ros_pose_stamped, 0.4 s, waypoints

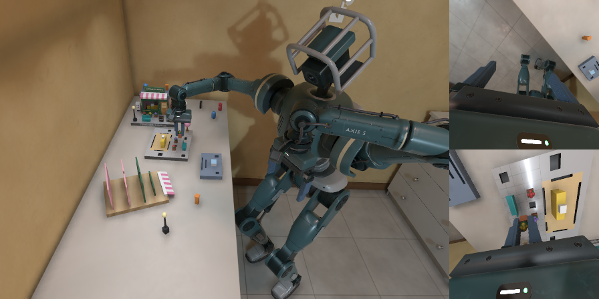R 374 -456 869, -1 0 -100, 85 -53 -1, 16. L 360 211 1110, 0 0 -100, 0 -100 0, 110. Base. Camera 822 569 1624, -46 -65 -60, -85 53 7
right_pose: {position: {x: 0.3736, y: -0.4560, z: 0.8686}, orientation: {x: -0.874, y: -0.487, z: 0.005, w: 0.005}}
right_gripper: {position: 0.0157}
left_pose: {position: {x: 0.3596, y: 0.2110, z: 1.1100}, orientation: {x: 1.000, y: 0.001, z: 0.000, w: 0.000}}
left_gripper: {position: 0.1100}
base: {forward: 0.0000, left: 0.0000, turn_left: 0.000}

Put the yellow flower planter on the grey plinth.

right_pose: {position: {x: 0.4001, y: -0.4580, z: 0.8351}, orientation: {x: -0.873, y: -0.487, z: 0.005, w: 0.003}}
right_gripper: {position: 0.0097}
left_pose: {position: {x: 0.3595, y: 0.2112, z: 1.1099}, orientation: {x: 1.000, y: 0.001, z: 0.000, w: 0.000}}
base: {forward: 0.0000, left: 0.0001, turn_left: 0.000}
